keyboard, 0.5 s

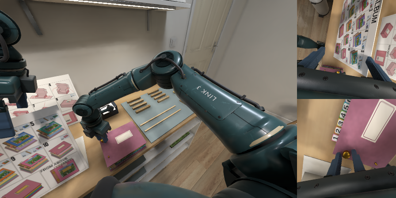R -220 437 262, 0 100 0, 93 0 -36, 27. L -350 194 180, -31 93 -21, -56 0 83, 108. Base. Camera 510, 0 61 80, 100 0 0

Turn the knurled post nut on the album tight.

R> d1 r1 q51 x1
